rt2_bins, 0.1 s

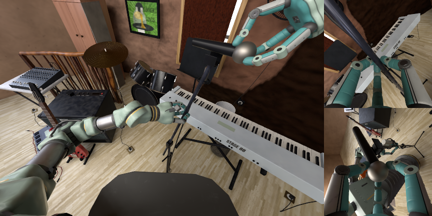R 412 -188 1416, 10 68 -73, -39 -64 -66, 42, tips 0 -29 145, 25 14 145, -25 15 145. L 465 -90 1132, 40 -84 -37, -91 -40 -8, 5, tips 0 15 146, 6 -4 146, -7 -6 147. Camera 108 1 1527, 69 3 -72, 4 -100 0

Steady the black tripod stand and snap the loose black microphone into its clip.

0 128 128 125 128 128 128 205 128 128 128 128 128 128 128 128 128 128 128 128 128 128 128 255 128 128 128 128 128 128 128 128 128
